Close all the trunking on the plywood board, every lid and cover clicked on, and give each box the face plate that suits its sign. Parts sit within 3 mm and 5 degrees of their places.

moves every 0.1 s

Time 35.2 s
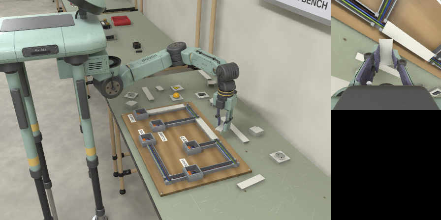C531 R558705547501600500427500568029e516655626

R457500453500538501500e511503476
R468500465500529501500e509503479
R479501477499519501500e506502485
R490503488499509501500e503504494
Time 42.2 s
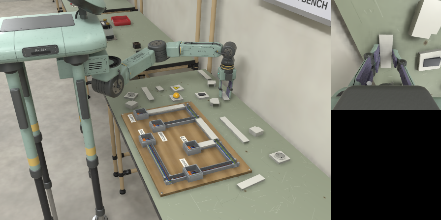C531 R579718643500600500401500487029e490665660

hold
hold
R500499500
R499491499
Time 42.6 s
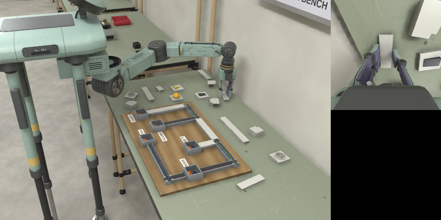C531 R579718643500600500401500487029e490665660

R495482495
R483476483500498500500e490486505
R472477471500496500500e482483509
R464484464500495500500e482488510
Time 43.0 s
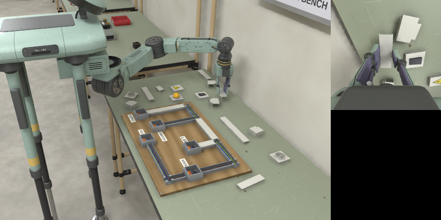C531 R572709636501600501401501484029e486659663

R460493460499495501500e482493510
R459498459499495501500e483495509
R460500459499494501500e486496507
R460501458499494501500e491497504
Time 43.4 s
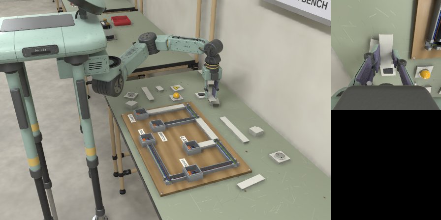C531 R557707621501600501403502477029e478656667

R460501458499495501500e492495503
R460500459499495501500e495494501
R461500461499495501500e498493499
R470501469499496501500
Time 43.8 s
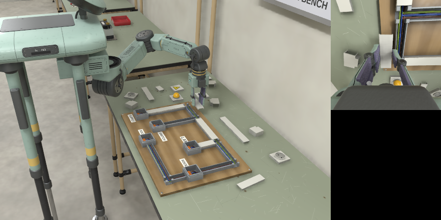C531 R537707601501600501405501468029e476653667

R481502480499497501500
R490504490
R497506496
hold
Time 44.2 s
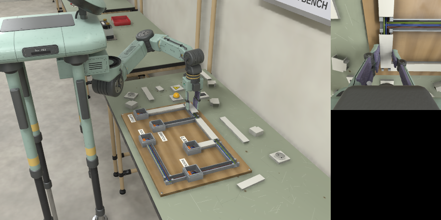C531 R531708596500600500406500466029e476654667

R500502500
hold
hold
R500501500
R500503500
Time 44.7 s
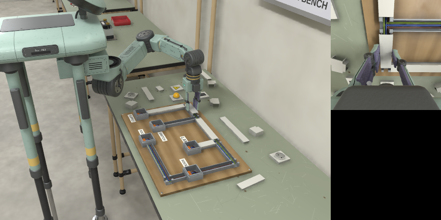C531 R531709596500600500406500466029e476654667

R500505500500499500500
R501505500
R501505500500500500500
R500507500
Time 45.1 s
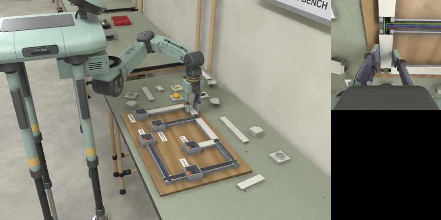C531 R532711595500600500406500465029e477655667

R500510500
R500512500
R500515500e500504501
R500517500e500504501
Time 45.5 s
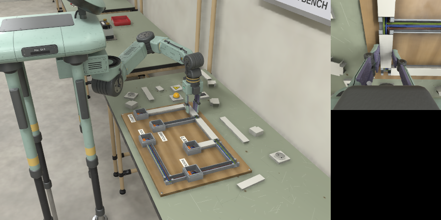C531 R531712595500600500406500465029e477656667

hold
R500515501
R500508501
R500500500
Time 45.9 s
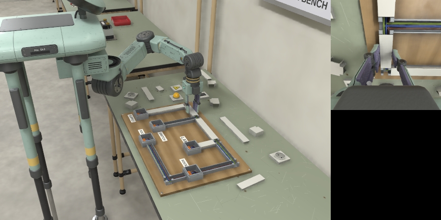C531 R531712595501600500406501465029e477655667

R500499500
R500498500
hold
hold
R500498500500500501510
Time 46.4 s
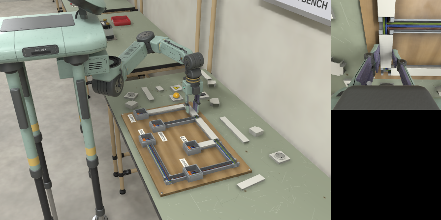C531 R531712595501600500406501465029e477655667

hold
hold
hold
R501496501
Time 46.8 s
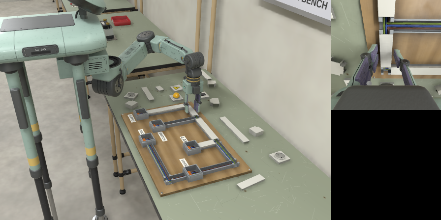C531 R532711595500600500406500465039e477655667

R501487504
R504484518
R510489541e477500511
R514496557499500500503e471505514
